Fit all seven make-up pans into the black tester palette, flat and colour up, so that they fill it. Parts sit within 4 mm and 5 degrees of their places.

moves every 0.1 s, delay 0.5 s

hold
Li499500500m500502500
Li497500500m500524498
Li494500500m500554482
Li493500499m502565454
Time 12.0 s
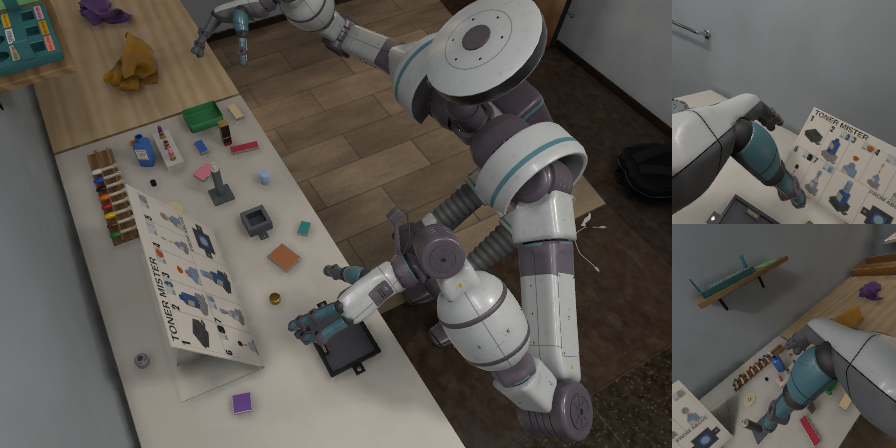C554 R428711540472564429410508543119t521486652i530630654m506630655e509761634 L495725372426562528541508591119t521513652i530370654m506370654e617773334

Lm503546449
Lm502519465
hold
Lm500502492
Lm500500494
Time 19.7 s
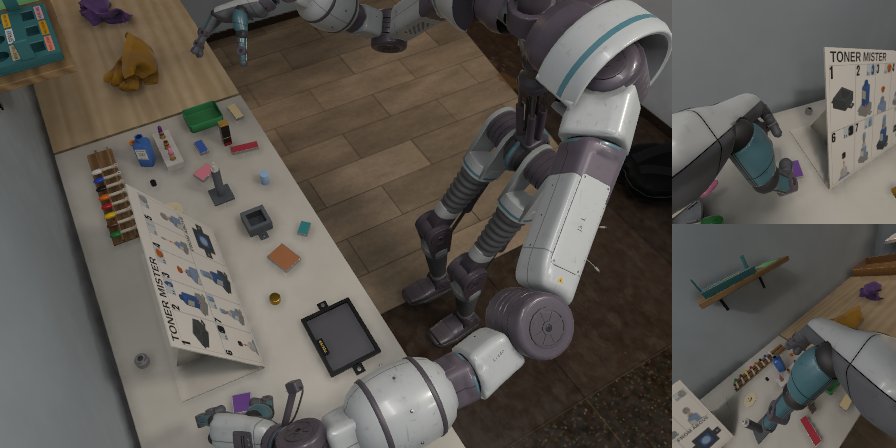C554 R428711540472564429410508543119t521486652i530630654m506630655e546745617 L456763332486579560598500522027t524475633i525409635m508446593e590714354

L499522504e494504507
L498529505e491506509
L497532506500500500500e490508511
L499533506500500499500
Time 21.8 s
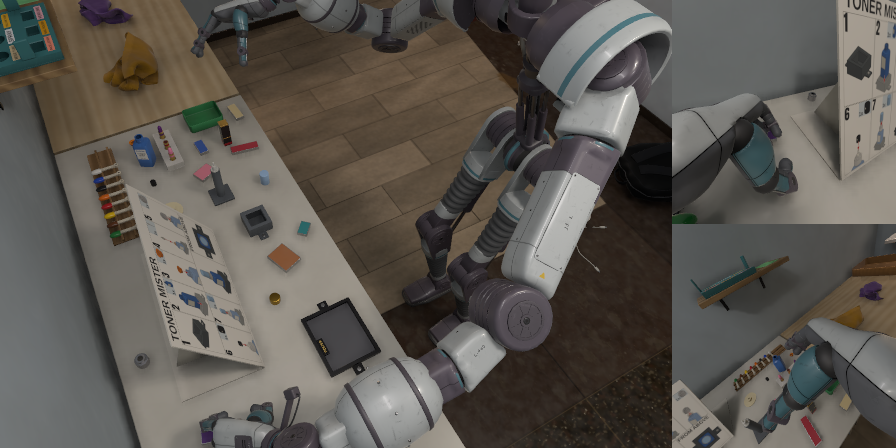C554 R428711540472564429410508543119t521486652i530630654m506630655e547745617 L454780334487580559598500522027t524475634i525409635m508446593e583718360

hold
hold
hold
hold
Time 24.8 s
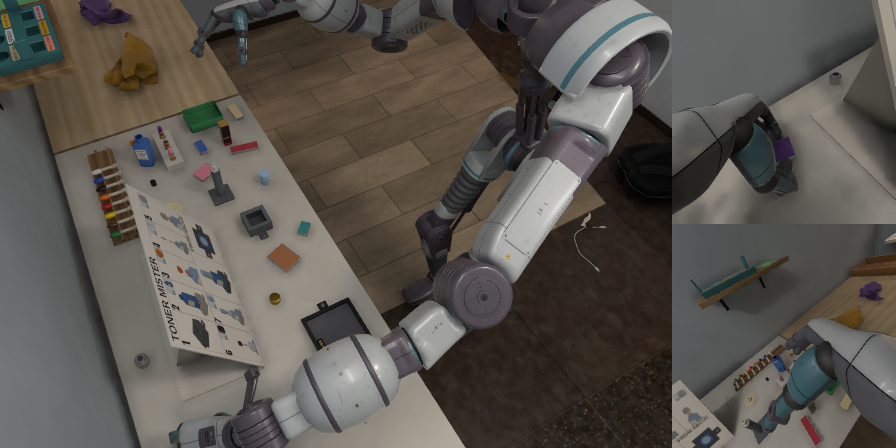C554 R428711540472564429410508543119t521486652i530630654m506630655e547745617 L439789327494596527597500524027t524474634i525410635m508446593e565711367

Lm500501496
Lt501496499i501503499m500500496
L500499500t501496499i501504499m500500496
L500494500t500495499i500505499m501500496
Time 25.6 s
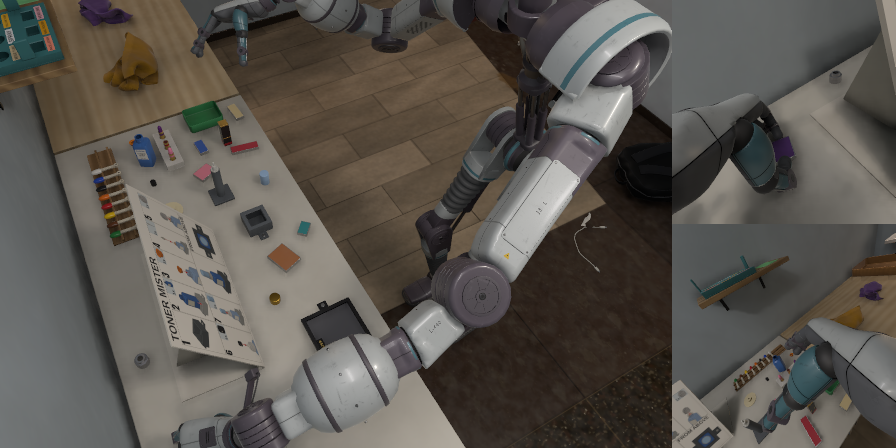C554 R428711540472564429410508543119t521486652i530630654m506630655e547745617 L439790327493596526597500524020t524471633i526415635m508446590e565711368

L527479520501494500500i501507498
L534479525501493500500m500499497
L539483529501492500500m500499498
L541488531501492500500m500499498e556500479
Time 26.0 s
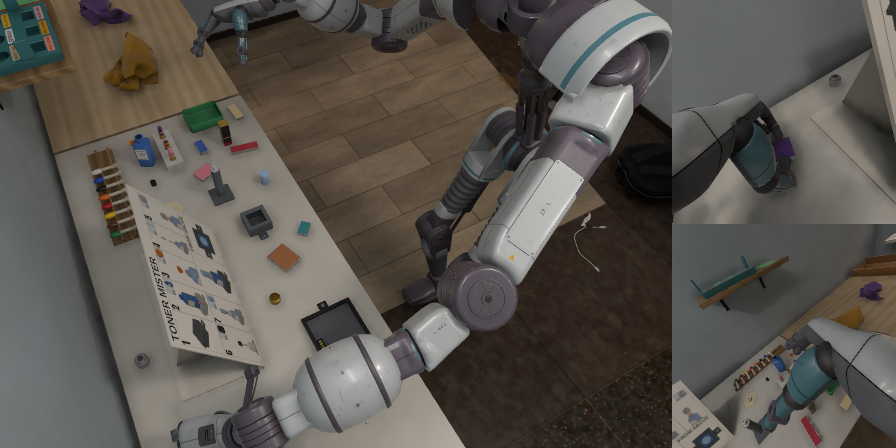C554 R428711540472564429410508543119t521486652i530630654m506630655e547745617 L440786328493596526597500524020t524470634i525415635m509446584e569710364

L541492532501492500500e551499483
L541497532501492500500e547500488
L542499532501492500500
L542500531501493500500
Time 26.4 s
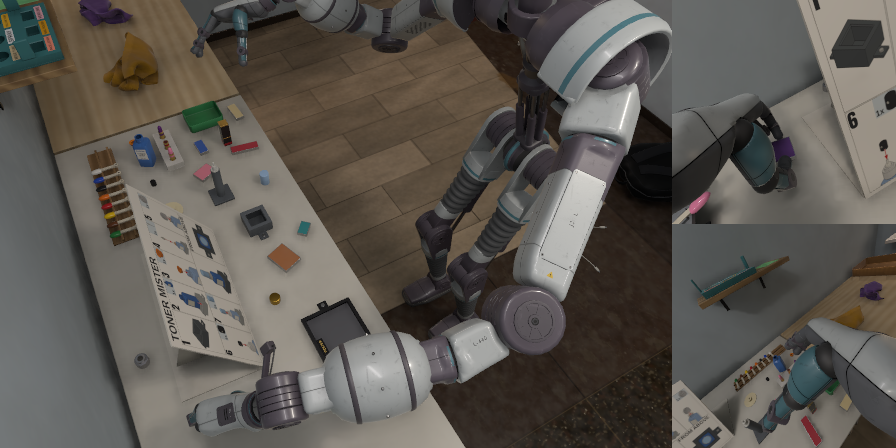C554 R428711540472564429410508542119t521486652i530630654m506630655e547745617 L450778335492596525595500531020t524470634i525415636m509445580e590713354

L542502531501495499500
L541504531
L540506531
L540510531e532497498
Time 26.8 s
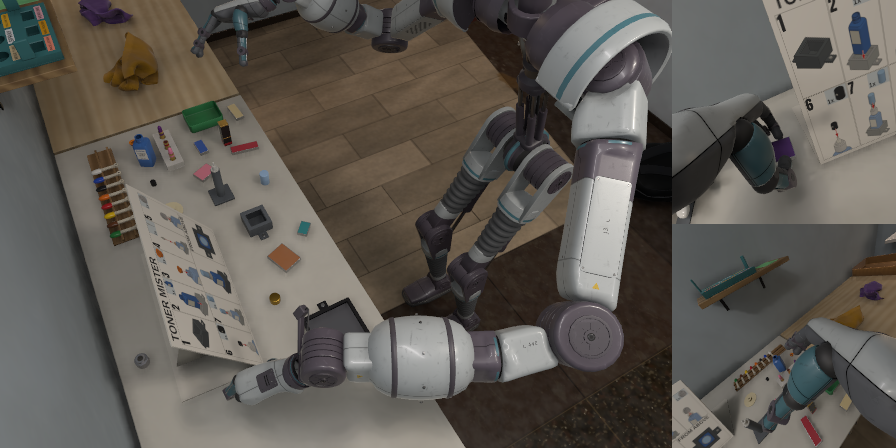C554 R428711540472564429410508543119t521486652i530630654m506630655e547745617 L467775349488596524591500543021t524470634i525415636m509444579e612713347

L539514529e530497499
L533515524500500500500e525499500
L525515519
L516512513t500496498i501505498
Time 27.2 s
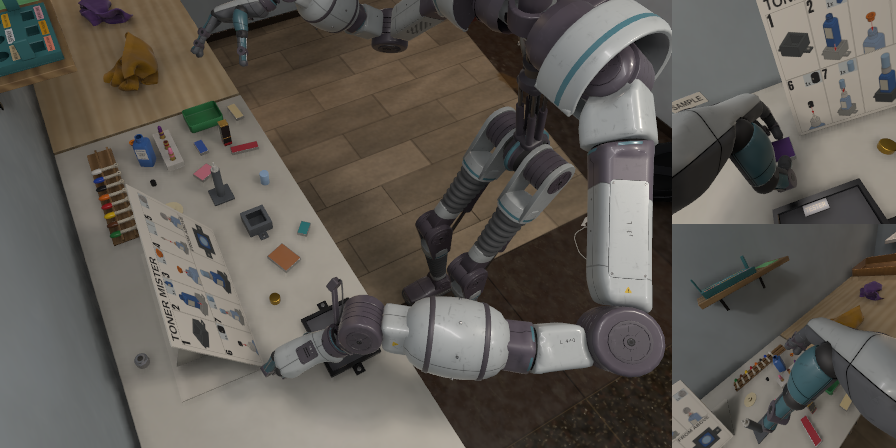C554 R428711540472564429410508543119t521486652i530630654m506630655e547745617 L482775360487596523587500549021t524470634i525415636m509444578e628714346

L509508507t500497499i501504499m500500502
L504505503m500501503
Lm500501504
hold
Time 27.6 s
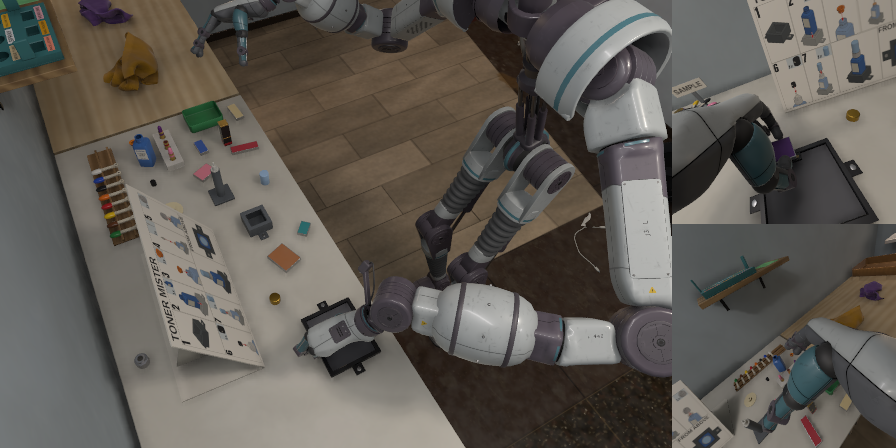C554 R428711540472564429410508543119t521486652i530630654m506630655e547745617 L499780374487596523587500550021t524470634i525415636m509444578e641713346

hold
hold
L501505500503500503500
L502511500506500505500
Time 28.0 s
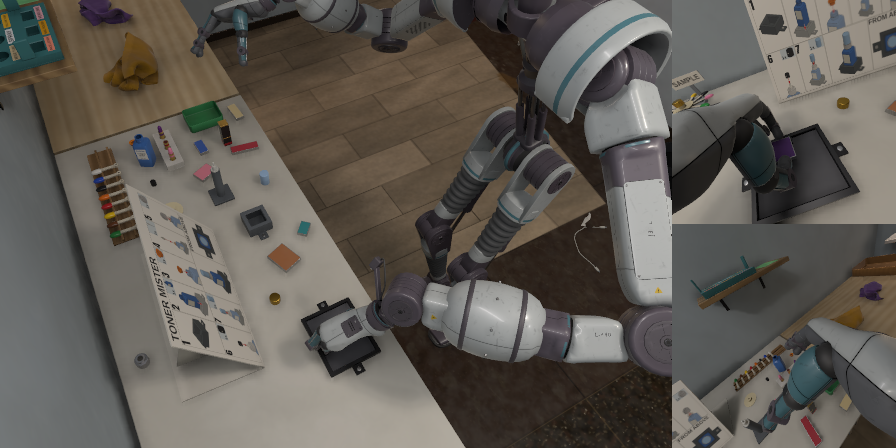C554 R428711540472564429410508543119t521486652i530630654m506630655e546745617 L504784378487596524587500550020t524470634i526415636m509445580e645714347

L502513500505500504500i500504498m500500501
L500510500
L498506500500500501500
hold
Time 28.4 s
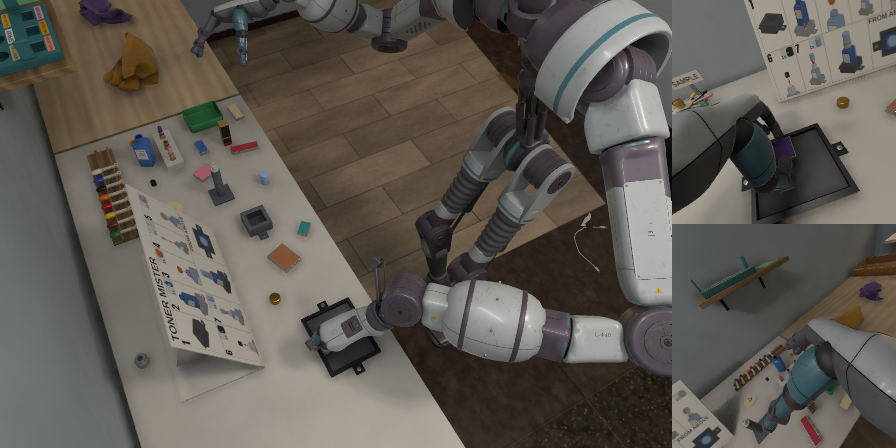C554 R428711540472564429410508543119t521486652i530630654m506630655e546745617 L504784378486596524587500549020t524470634i526415636m509445583e645714347

L498501499
hold
Lm500500499
Lt500496498i501505498m500500498
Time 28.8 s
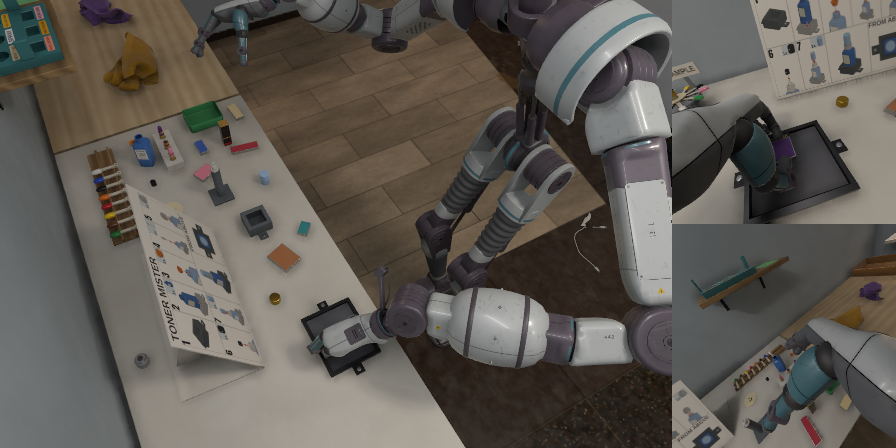C554 R428711540472564429410508543119t521486652i530630654m506630655e547745617 L504788378482594529587501550020t524470634i525415636m509445584e647715348

L500501500i501504499
hold
Lt500495498i501505498m500499499
Li501506498m500499498
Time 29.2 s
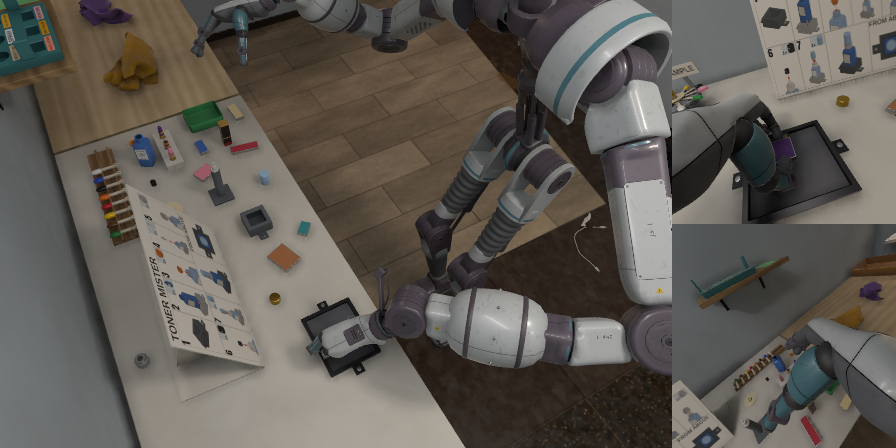C554 R428711540472564429410508543119t521486652i530630654m506630655e546745617 L504788378482594529587502549020t524471634i525415635m509445583e647716348

L499500500t500496499i500505499
Lt500499500i500502500m500501500
Lt500501500i500499500m500501502
L499500499
Lt500501500i500498500m500500501
L499497500t500501500i500498500
L500495500t500504500i500496500
L500492500t500505500
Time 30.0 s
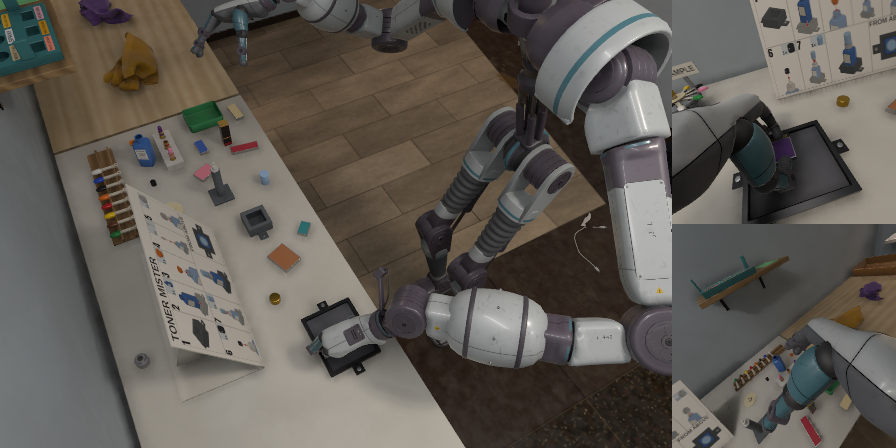C554 R428711540472564429410508543119t521486652i530630654m506630655e546745617 L504788378482594529587502550020t524471634i525415636m509445581e647716348

L500492500t500502500i499497500m500500503
Lt500499499m500501507
Lm500500507
Lm500500506
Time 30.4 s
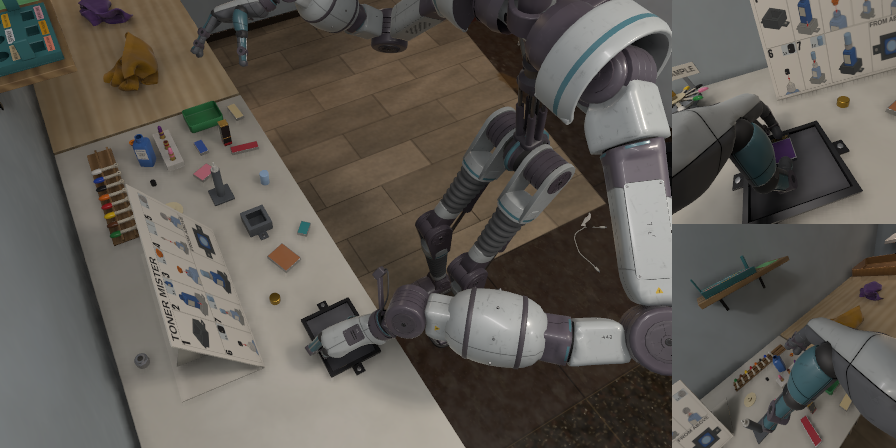C554 R428711540472564429410508543119t521486652i530630654m506630655e547745617 L503788378482594529587502550023t524472634i526413636m509445582e647716348

Lm500500504
Li500500499
Ri499500500m500492500 Lm500500502
Ri496500500m500468494
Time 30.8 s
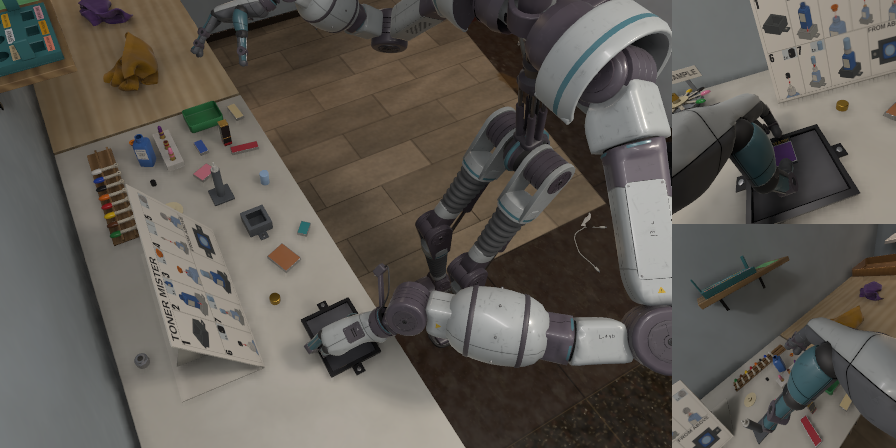C554 R428711540472564429410508543119t521486652i530630654m506630655e546745617 L503785378482594529587502550027t524475634i525410636m509446587e647715347

Ri493500499m501439471
Ri493500499m502438446
Rm502463453
hold
Rm501497491
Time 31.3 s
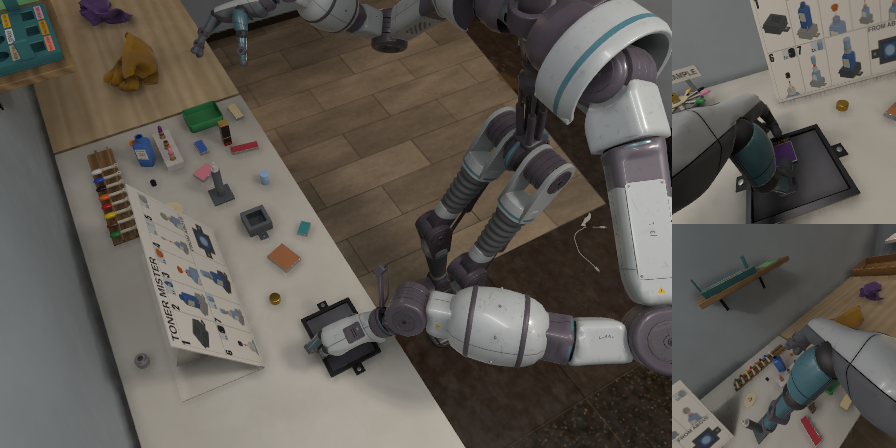C554 R428711540472564429410508543119t521486652i530630654m506628655e546745617 L503785378482594529587502550026t524474633i525410635m509446592e647715347

Rm501499493
hold
hold
hold
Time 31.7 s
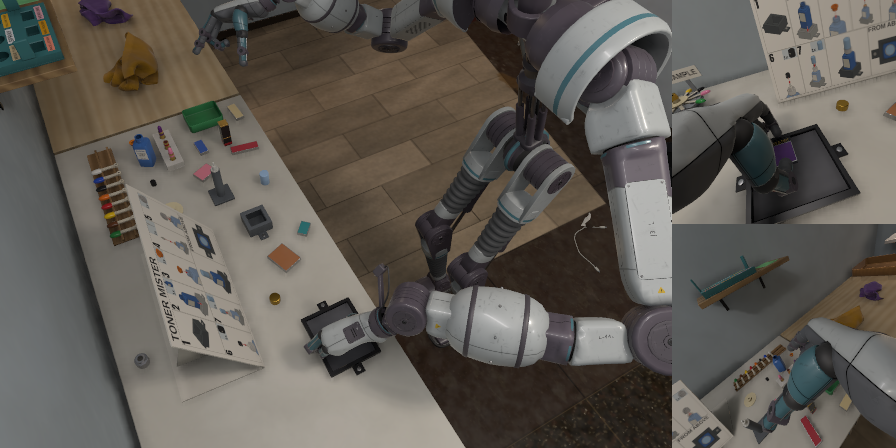C554 R428711540472564429410508543087t521486652i522629653m508557605e546745617 L503785378482594529587502550027t524474633i525410635m509446593e647715347

hold
hold
hold
L500494500
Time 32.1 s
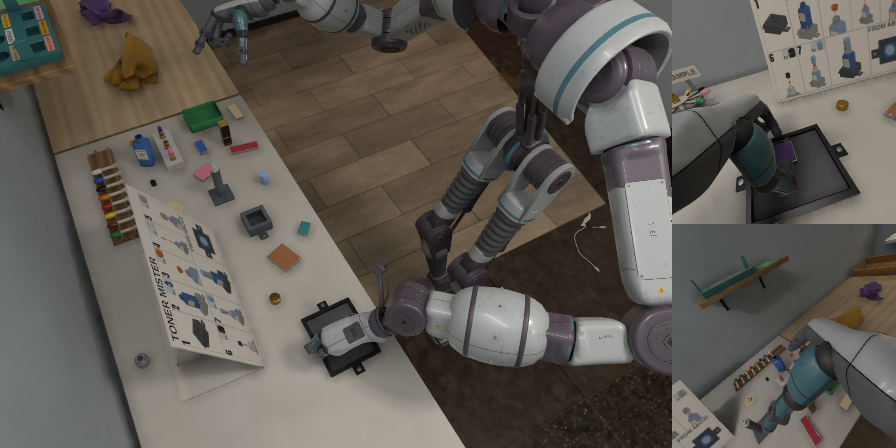C554 R428711540472564429410508543085t521486652i521629653m509554593e546745617 L503785378482594529587502550027t524474633i525410635m509446593e647715347

L500487500
L500481500
L500478500
L500469500e500484492
L500462500
L499461500
L500468501
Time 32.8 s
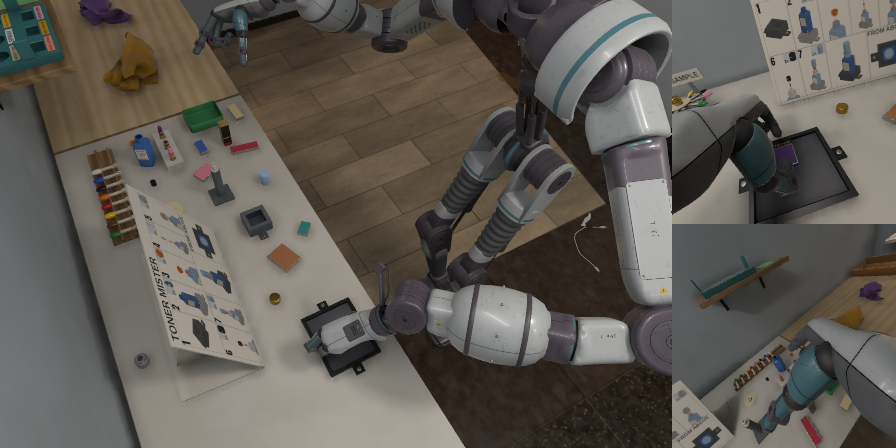C554 R428711540472564429410508543085t521486652i521629653m509554593e546745617 L503782378481594529587502550027t524474633i525410635m509446593e647714347

L500476500
L500485500
L500493500
hold
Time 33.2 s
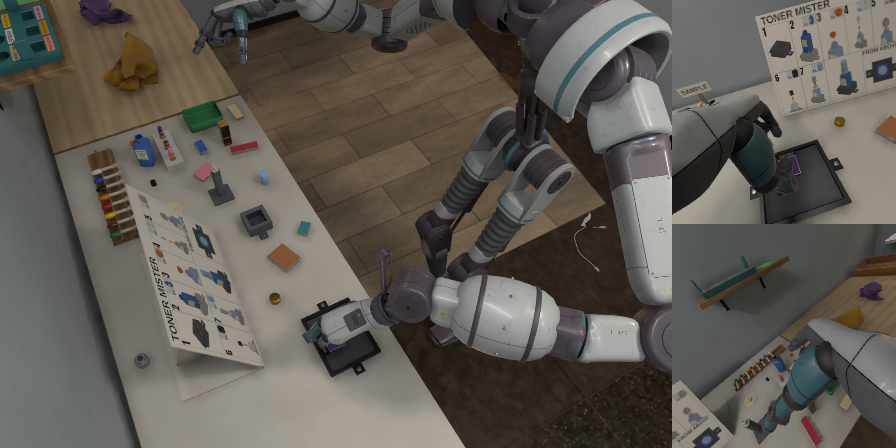C554 R428711540472564429410508543085t521486652i521629653m509554593e547745617 L503769378481594528587502550027t524474633i525410635m509446593e647708344

hold
hold
B499500502
B497501512
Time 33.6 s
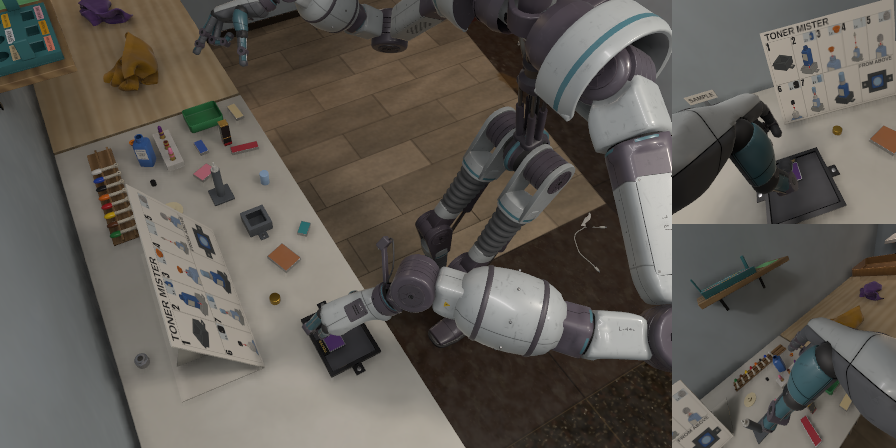C554 R428711540472564429410508543085t521486652i521629653m509554593e547745617 L503760378482594529587502549027t524474633i525410635m509446593e648704342

B492501528
L501500499 B488502545
B484502558
B481503567
B479503573
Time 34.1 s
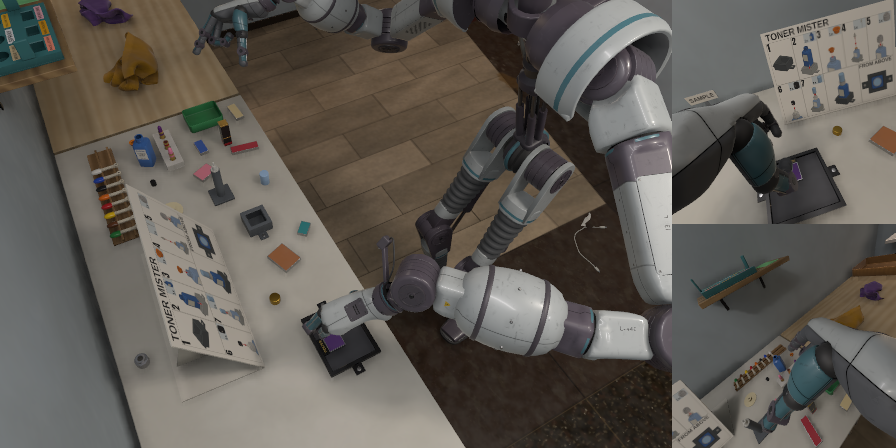C554 R428711540472564429410508542085t521486652i521629653m509554593e546745617 L504760378482594529587502550027t524474633i525410635m509446593e648704342

B480502573
B481502569
B483502561
B486502550
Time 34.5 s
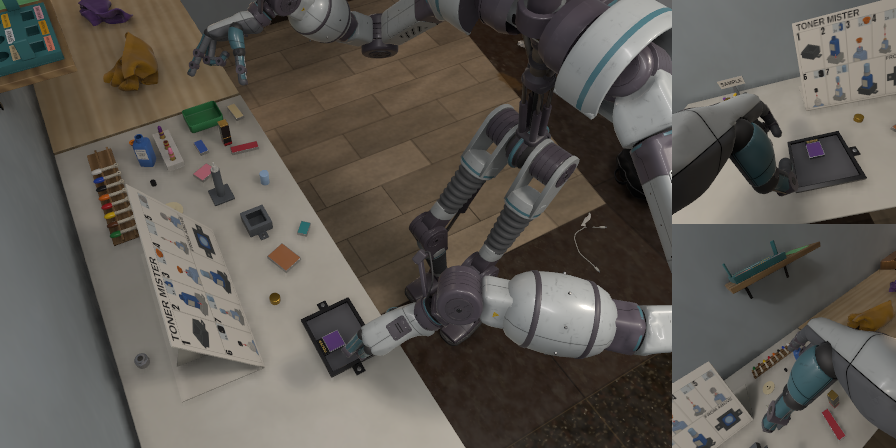C554 R430711516482564426405508530085t521486652i521629653m509554593e538745610 L527760366478594526579502561027t524474633i525410635m509446593e670704348

B491501535
B496501517
hold
hold
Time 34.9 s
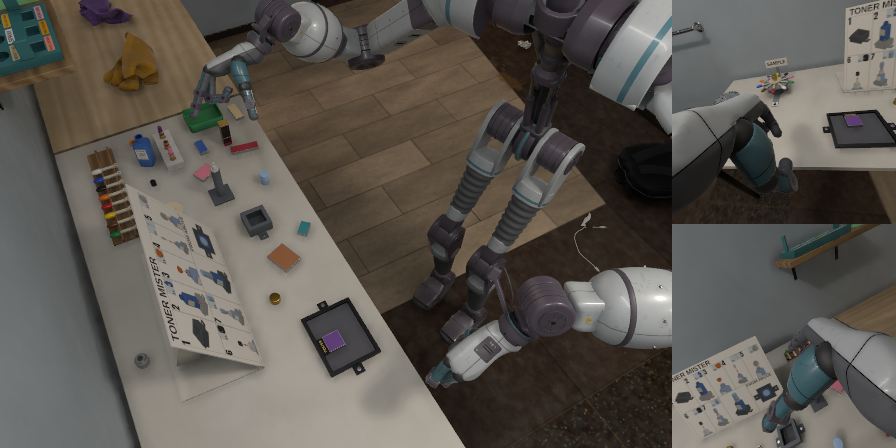C554 R439711481498565424401508510085t521486652i521629653m509554593e525745595 L564760354473594521565502576027t524474633i525410635m509446593e708704366

hold
hold
hold
hold
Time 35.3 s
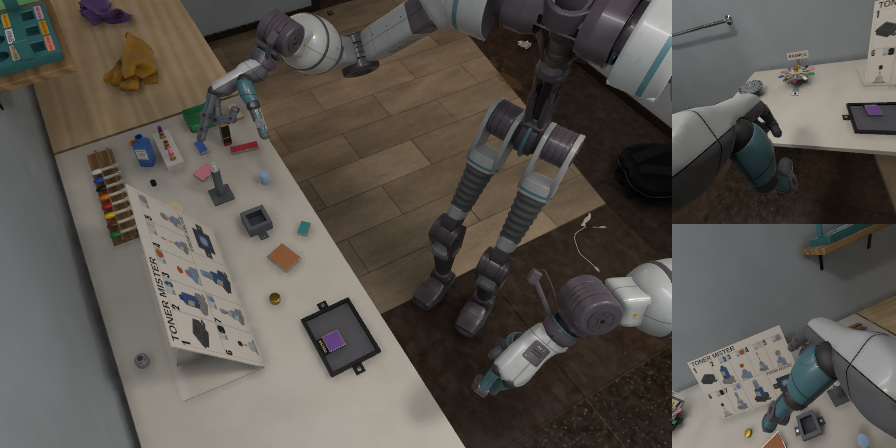C554 R445711467504565424400508501085t521486652i521629653m509554593e520745586 L581760351471594518558502581027t524474633i525410635m509446593e726704378

hold
R500500499499500499500
R501500498498499499500
R503499497497498498500e499498502
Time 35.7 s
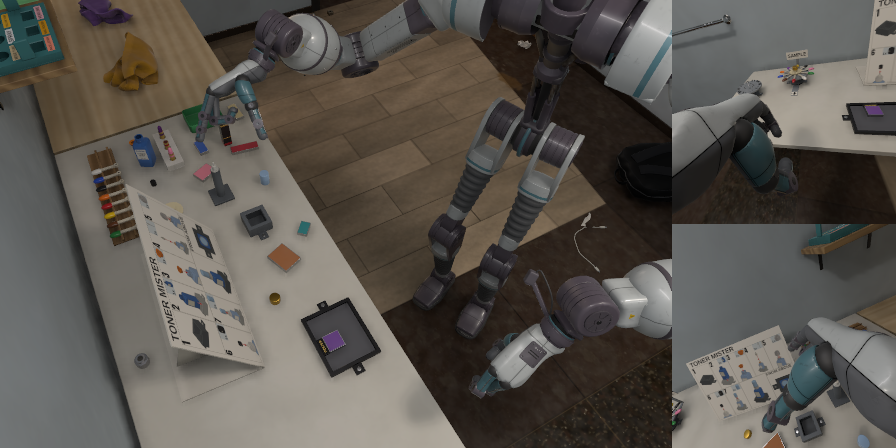C554 R444711467504564424400508501085t521486652i521629653m509554593e520745587 L579760351471594519559502581027t524474633i525410635m509446593e726704378

R504498496496498497500
R504497495495498496500e499497504
R504497493494497495500e499496504
R505496493493497494500e499496505
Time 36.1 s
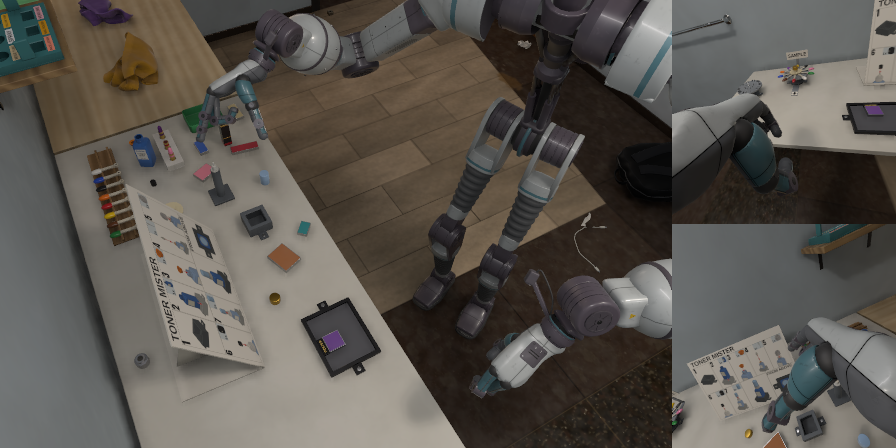C554 R444711467505564423400509501085t521486652i521629653m509554593e520745586 L580760351471594518559502581027t524474633i525410635m509446593e726704378

R506496492492497494500e500498504
R507494492491496493500e500497505
R508492492490496491500e500496505
R507490493489496490500e500496506
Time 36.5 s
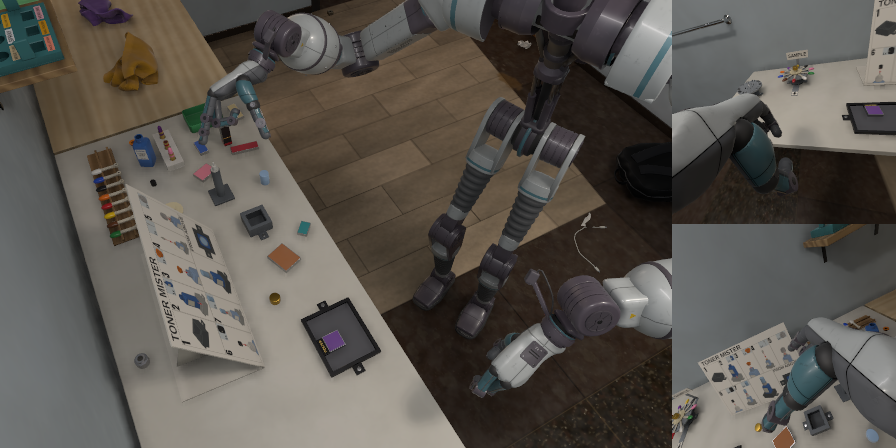C554 R446710465510559420401513498085t521486652i521629653m509554593e520745587 L580760351471594518559502581027t524474633i525410635m509446593e726704378

R507490493488496489500e501497506
R507487494486496488500e500496507
R506484495486497487500e500496507
R505484496485497486500e500495507
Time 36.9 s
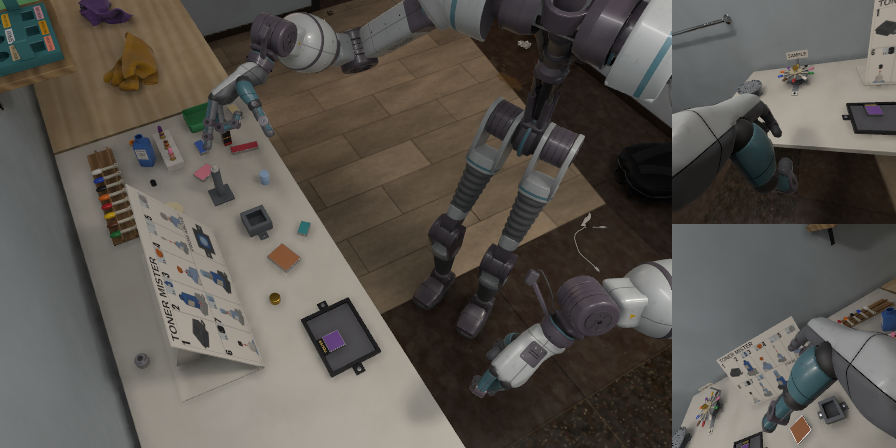C554 R449708462518550415403521492085t521486652i521629653m509554593e519743589 L580760351471594519559502581027t524474633i525410635m509446593e726704378

R504480497484497485500e500495507
R503479499483497484500e501495508
R500477501483498482500e500494508
R497475503482498481500e500493508
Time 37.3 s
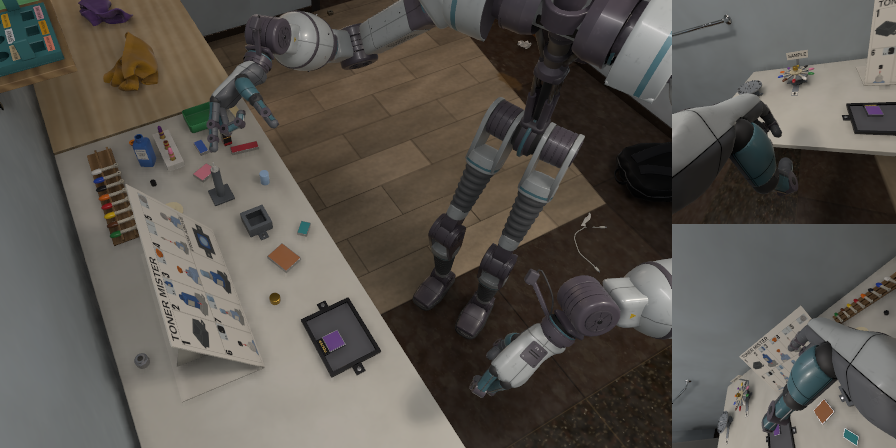C554 R453702458530528409409536481085t521486652i521629653m509554593e519741591 L580760351471594518559502581027t524474633i525410635m509446593e726704378

R494474506482498479500e499494508
R490473509481499478500e500494508
R486472511481500477500e500493508
R482471514480501476500e500492508
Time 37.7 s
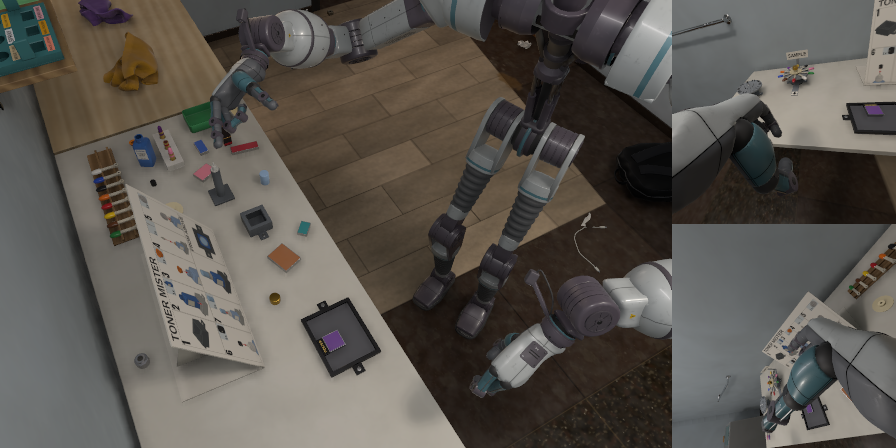C554 R454693457537500407420550468085t521486652i521629653m509554593e519739595 L580760351471594519559502581027t524474633i525410635m509446593e726704378

R477474517480501475500e500493508
R473477520480501474500e499493508
R468477523480502473500e499492508
R464480525480502471500e499492508
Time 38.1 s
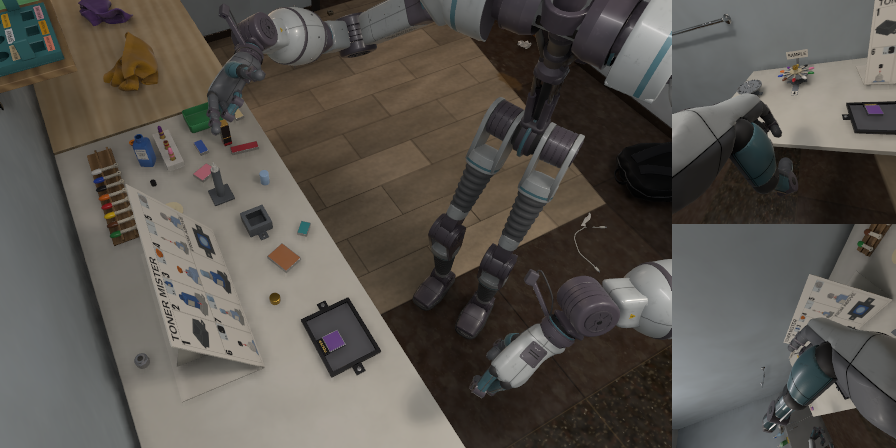C554 R451680460533466412438562452085t521486652i521629653m509554593e518736598 L580760351471594519559502581027t524474633i525410635m509446593e726704378

R461484528479503470500e499492508
R458490530480503470500e499491509
R455495531480504469500e499491508
R453498532480504469500e498491507
